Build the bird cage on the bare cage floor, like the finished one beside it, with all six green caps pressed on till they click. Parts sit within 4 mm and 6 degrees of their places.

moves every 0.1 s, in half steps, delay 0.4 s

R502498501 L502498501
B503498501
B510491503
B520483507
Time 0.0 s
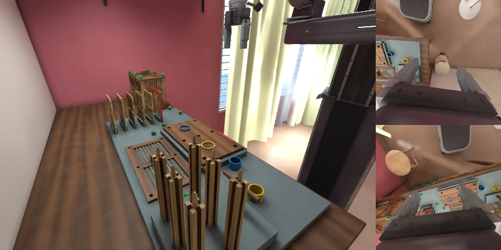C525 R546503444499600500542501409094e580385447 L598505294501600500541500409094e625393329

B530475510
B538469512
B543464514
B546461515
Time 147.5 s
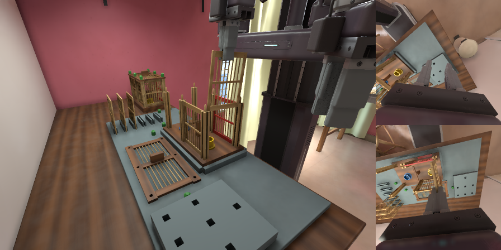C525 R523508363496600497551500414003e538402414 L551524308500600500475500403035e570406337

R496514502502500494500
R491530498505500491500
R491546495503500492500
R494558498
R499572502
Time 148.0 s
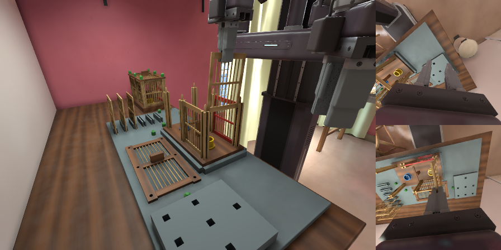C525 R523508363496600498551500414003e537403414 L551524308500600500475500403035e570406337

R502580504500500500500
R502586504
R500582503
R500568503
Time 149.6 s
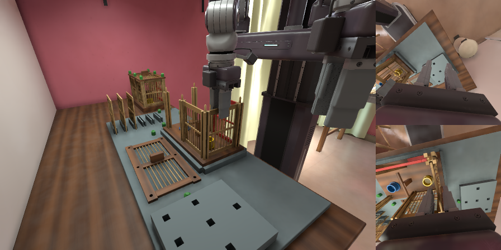C525 R521544362502600501551500414024e530427396 L550524308500600500475500403035e570406337

R494456508500496500500
R485454516500492500500
R465464531499482502500
R447476547499472502500
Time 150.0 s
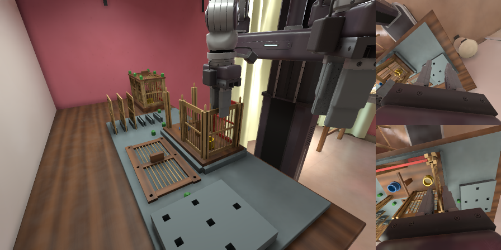C525 R521542362502600501551500414024e530425397 L550524308500600500475500403035e570406337

R436482554499466502500
R432484556499464502500
R433488559499464502500
R432492561499464502500
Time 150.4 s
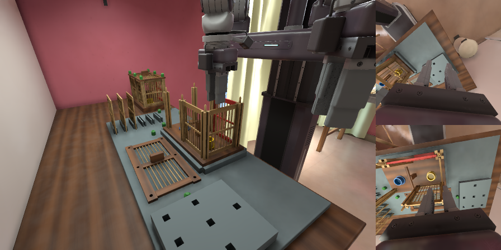C525 R517534365501600500558500418024e529418402 L551524308500600500475500403035e570406337

R432494561500462503500
R430498559500462503500
R431500558500464503500
R430502559500464503500
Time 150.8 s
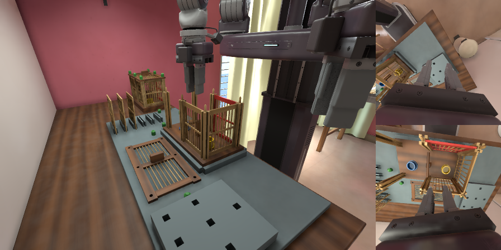C525 R502530377501600499577499436024e520414410 L550524308500600500475500403035e570406337

R430502559499462504500
R430504559499462504500
R431506558500464503500
R431508558500464503500
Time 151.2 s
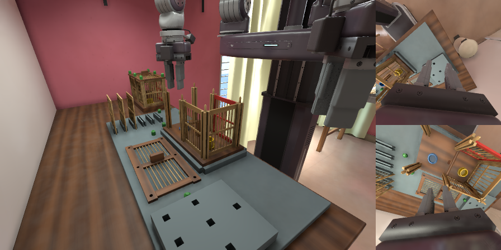C525 R487530389500600499592500460024e511413418 L550524308500600500475500403035e570406337

R431512558499462504500
R430516559499462504500
R430518559502464504500
R430518559502464504500
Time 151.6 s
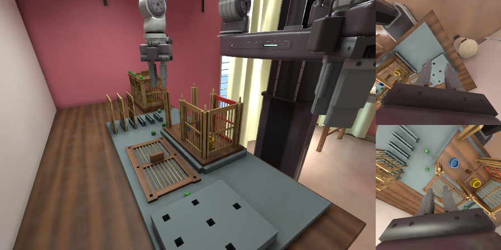C525 R472531402499600498599501487024e502414425 L550524308500600500475500403035e570406337

R431518558500462503500
R431520558499462504500
R434520557501464506500
R439520551502468504500
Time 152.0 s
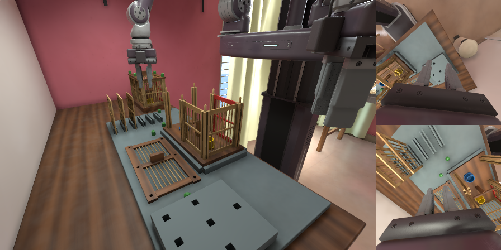C525 R458534413498600497599503511024e493419433 L550524308500600500475500403035e570406337

R457522535500478503500
R477524520500488503500
R493518509
R499510504
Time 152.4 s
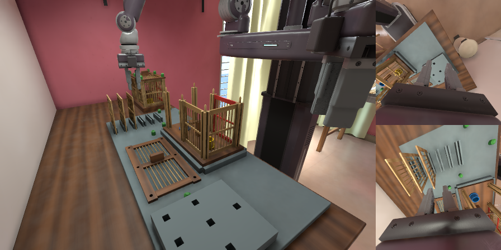C525 R441538427496600497591505542024e485426441 L550524308500600500475500403035e570406337

R502504501
hold
hold
hold
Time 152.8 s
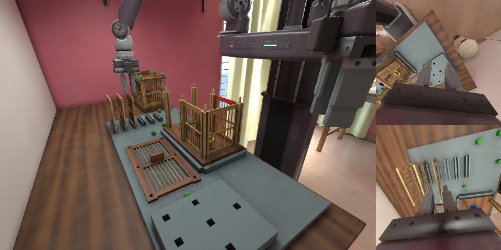C525 R435543432496600497586505552024e480432444 L550524308500600500475500403035e570406337

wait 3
R503498500
hold
R503498500
hold
hold
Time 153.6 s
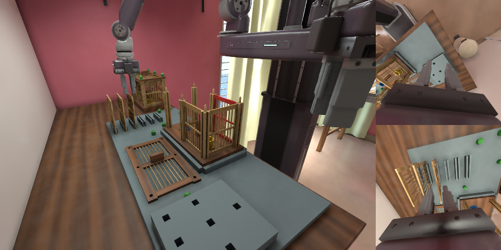C525 R435544432495600497586506551024e480432444 L550524308500600500475500403035e570406337

R502510501
R500522500
R500526500
R500524500500500503500
R502516501
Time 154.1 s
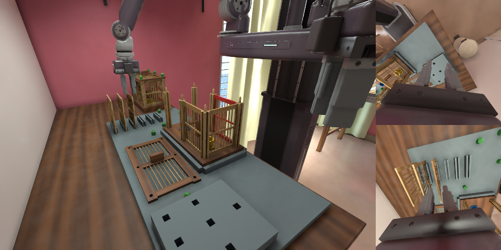C525 R435544431495600497586506551024e480432444 L550524308500600500475500403035e570406337

R502508501
hold
hold
R502498501500500500476
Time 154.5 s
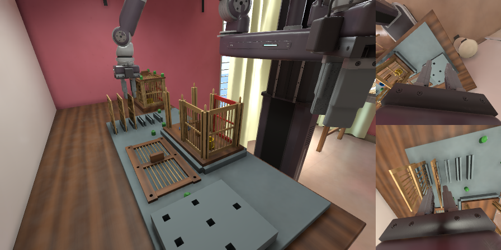C525 R435549431495600497586506551024e479436443 L550524308500600500475500403035e570406337

hold
hold
hold
hold
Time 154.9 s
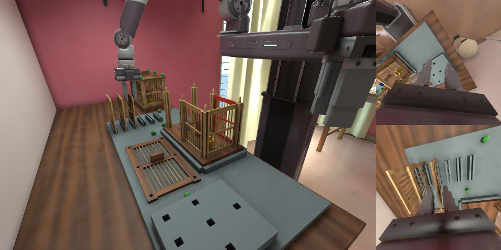C525 R435551431494600497586506551024e478437443 L550524308500600500475500403035e570406337

hold
R502484501
R502468501
R504452501
R510442497
R527436486498500499500
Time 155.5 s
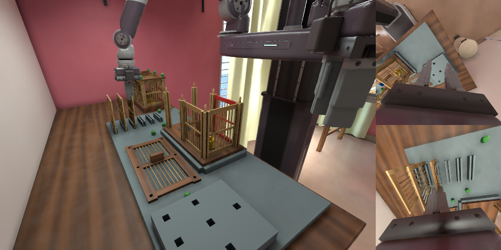C525 R435551431495600497586506551003e478437443 L550524308500600500475500403035e570406337

R546436470498500496500
R560434460
R566432455498500496500
R567430454
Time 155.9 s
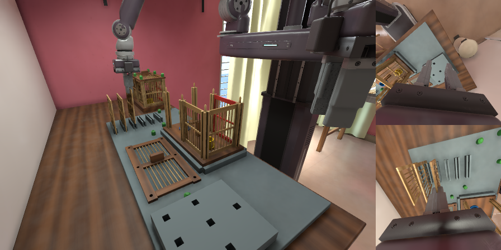C525 R435541431494600497586507551003e482430443 L550524308500600500475500403035e570406337

R567432454499498494500
R569432455498498493500
R569430455497500495500
R567430454497500495500
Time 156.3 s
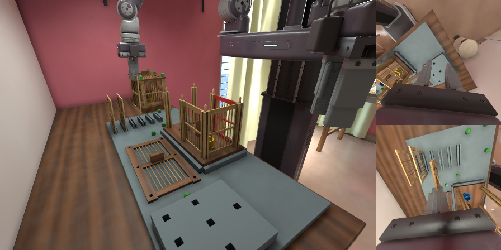C525 R447527423495600496586506551003e492416440 L550524308500600500475500403035e570406337

R567432454
R570436454499500494500
R571442452498500493500
R571452452
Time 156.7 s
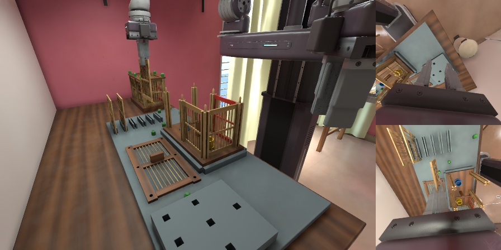C525 R461512413498600495586505551003e506404438 L550524308500600500475500403035e570406337

R566468455498500496500
R546490470498500496500
R522506485
R507512495
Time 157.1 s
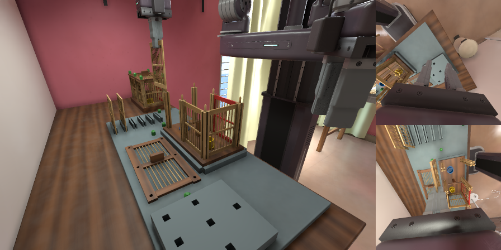C525 R474500404500600494586503551003e519396438 L550524308500600500475500403035e570406337

R503510500
hold
hold
hold
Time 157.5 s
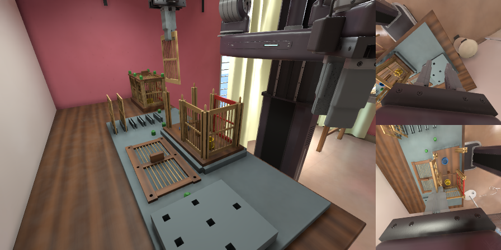C525 R486495396502600493586502551003e524394437 L551524308500600500475500403035e570406337

hold
hold
hold
hold
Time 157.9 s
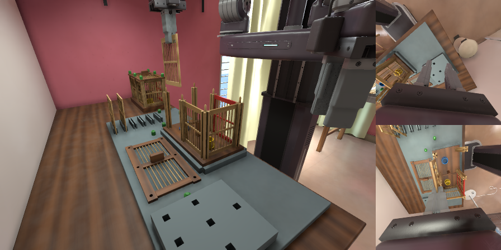C525 R486497395503600493586502551003e524395436 L550524308500600500475500403035e570406337

hold
R501500506
hold
R500498503
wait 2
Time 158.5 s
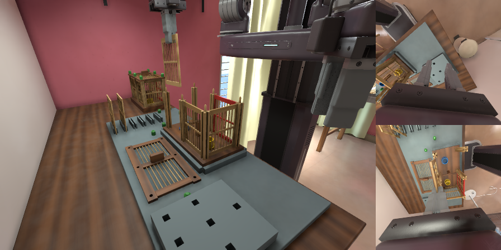C525 R487497395503600493586502551003e524395436 L550524308500600500475500403035e570406337

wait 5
R500508503
R502518504500500497500
R502522504
R502522501
R502520501
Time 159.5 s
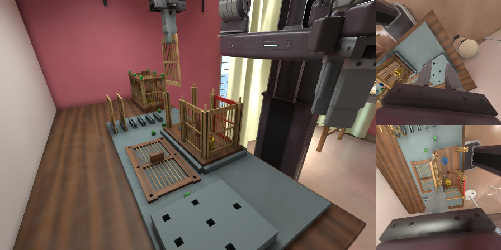C525 R486497395503600493586502551003e524395437 L550524308500600500475500403035e570406337

R500516503
R500512503
R500510503
R502506504
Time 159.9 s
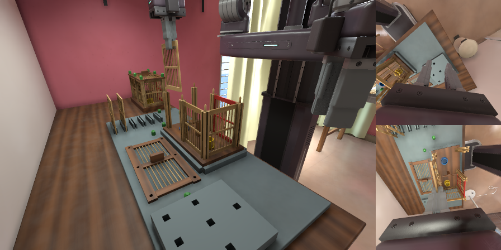C525 R486501395504600493586500551003e521397435 L550524308500600500475500403035e570406337

R501504506
R499506504
R500508503
R503510500502500501500
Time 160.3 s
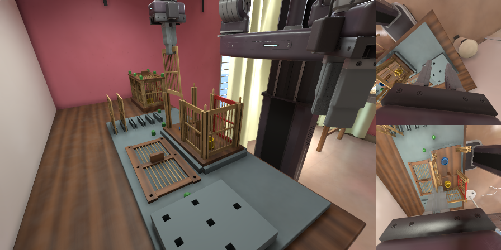C525 R486505395504600492586500551003e520398433 L550524308500600500475500403035e570406337

R504508498503500502500
R503504500
hold
hold
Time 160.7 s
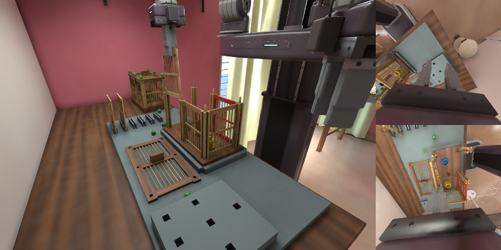C525 R486506396504600492586501551003e519399433 L550524308500600500475500403035e570406337

R504514498505500504500
R506530492508500506500
R506546492506500505500
R505558497503500502500
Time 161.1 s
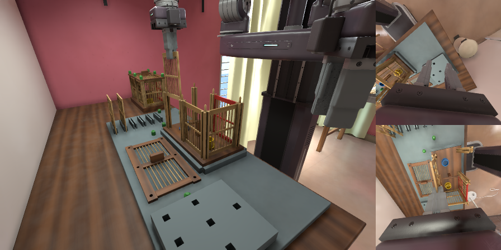C525 R486508395503600494586501551003e519400432 L550524308500600500475500403035e570406337

R503570500502500501500
R502580501
R502586504e462554457 Le502500501
R500584503
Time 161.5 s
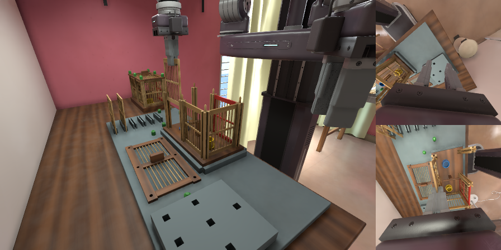C525 R487513394500600498586501552003e517403427 L550524308500600500475500403035e570406337

R500570503
R500550503
R500524503
R502506504
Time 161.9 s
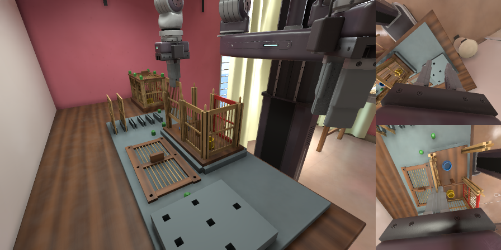C525 R488529393500600500586500552003e510413418 L550524308500600500475500403035e570406337

hold
hold
R500500503500500500521
hold
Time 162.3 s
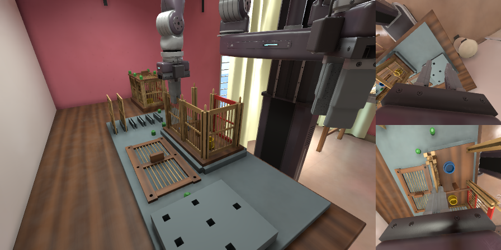C525 R487543393500600499586501552003e506422414 L550524308500600500475500403035e570406337

hold
hold
R500496503
R500484503
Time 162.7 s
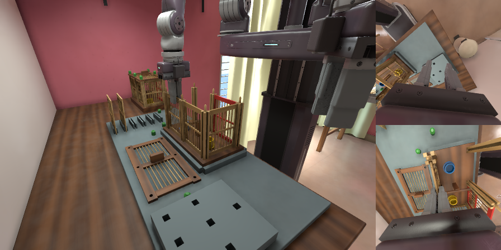C525 R488544393499600499586501552023e506422414 L550524308500600500475500403035e570406337

R500470503
R496458505
R487450510502500501500
R460456525503500502500
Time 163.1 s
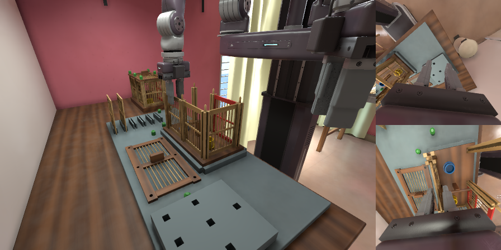C525 R488544393499600499586501552024e506422414 L550524308500600500475500403035e570406337

R435470537506500505500
R414484547508500506500
R406494551509500507500
R408506552509500507500
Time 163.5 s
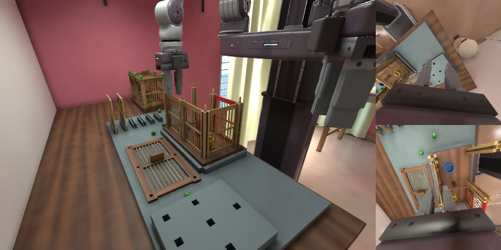C525 R486535394499600499586501552024e509415417 L550524308500600500475500403035e570406337

R408514552508500509500
R409520553510502510500
R408522552510502510500
R409522550508500509500
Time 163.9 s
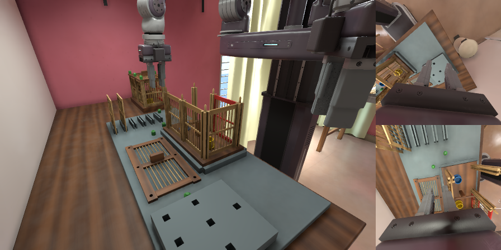C525 R469531403495600504586502552024e502415424 L550524308500600500475500403035e570406337

R409522550508500509500
R414520547508500509500
R424520542508500509500
R449522529
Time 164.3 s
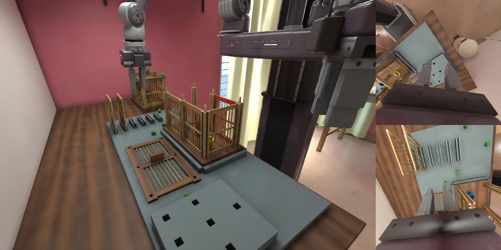C525 R451534412490599510586503551024e492423428 L550524308500600500475500403035e570406337

R475522516503500505500
R491516508
R499508502
R501504498
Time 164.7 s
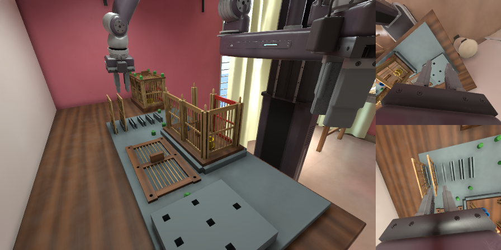C525 R432539423485598516586505551024e483432432 L550524308500600500475500403035e570406337

hold
R502500501
hold
hold
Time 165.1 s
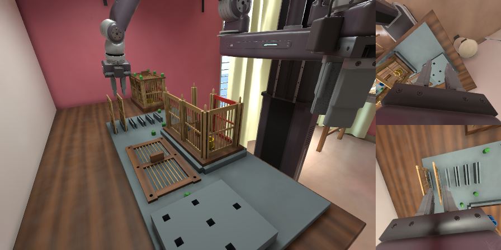C525 R426543426483597518586506551024e481437433 L550524308500600500475500403035e570406337

R502510504
R499522507499498502500
R497526508
R496522505
R498516503
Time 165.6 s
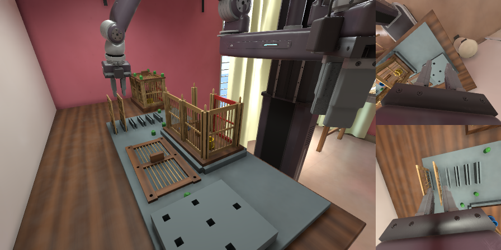C525 R426544425482597518586506551024e481437433 L550524308500600500475500403035e570406337

R500506503
hold
R502500501
hold
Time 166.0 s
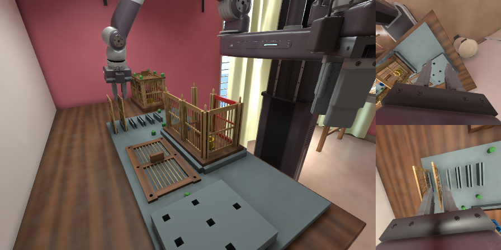C525 R425549426482597518585506552024e479441433 L550524308500600500475500403035e570406337

R502498501500500500476
hold
hold
hold
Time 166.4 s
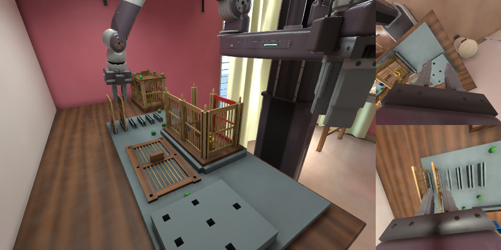C525 R425550427482597518585507552024e479442433 L550524308500600500475500403035e570406337

hold
hold
hold
hold
hold
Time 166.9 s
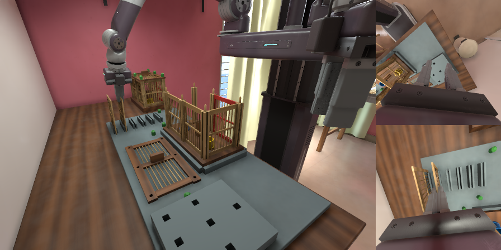C525 R425550427482597518585506552003e479442433 L550524308500600500475500403035e570406337

hold
R503482500
R504466501
R506450502
R510438503
R531430496
R555426492500502497500
R569422491498502496500
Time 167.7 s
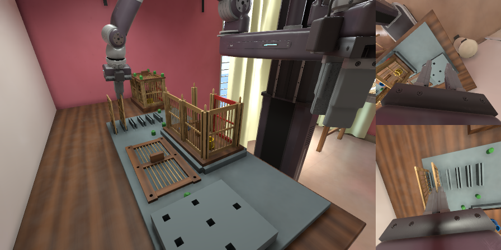C525 R426546427482597518585507552003e480439433 L550524308500600500475500403035e570406337

R576422488
R578422488
R577422490499500494500
R577422490
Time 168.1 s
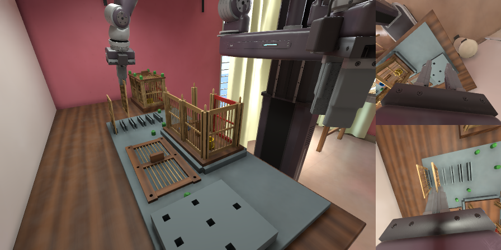C525 R433530425482597517585507552003e486426434 L550524308500600500475500403035e570406337

R577424490
R580426489498500496500
R584432487499500494500
R591444485499500494500
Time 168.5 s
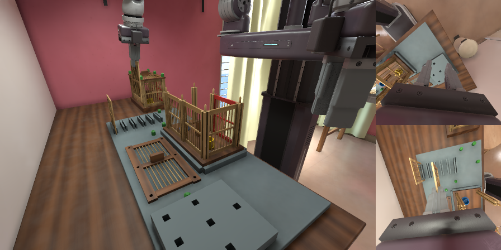C525 R450513423483597516585506552003e501409435 L550524308500600500475500403035e570406337

R599460484
R605476484499500494500
R608488483498500493500
R606494485
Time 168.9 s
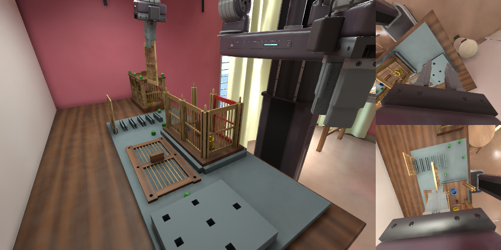C525 R467498420485598516585505552003e517396439 L550524308500600500475500403035e570406337

R609498485498500493500
R604498485
R591498488
R562506493498502496500e513492500 Le502500501
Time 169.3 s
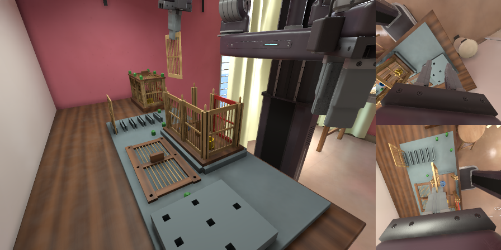C525 R490493416487598514585504552003e532390444 L550524308500600500475500403035e570406337

R532516498
R513516500500500497500
R502510501
hold
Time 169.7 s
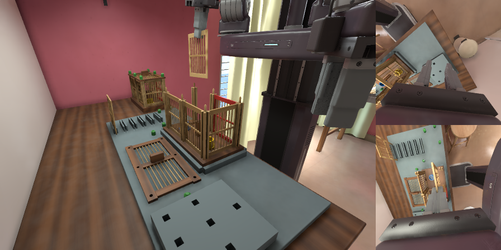C525 R510493412488598513585503552003e541388448 L551524308500600500475500403035e570406337

hold
hold
R502500501
hold
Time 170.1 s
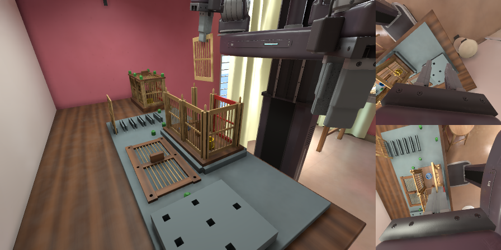C525 R513496412490599513586501552003e541388446 L550524308500600500475500403035e570406337

hold
hold
hold
hold
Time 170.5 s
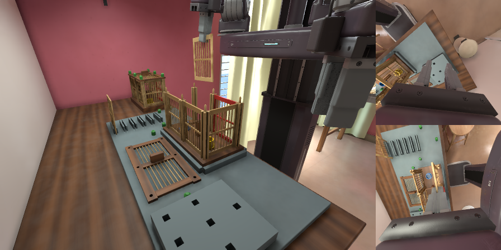C525 R513496412490599513586502552003e541388445 L551524308500600500475500403035e570406337

hold
hold
R499498504
hold
hold
R503500502
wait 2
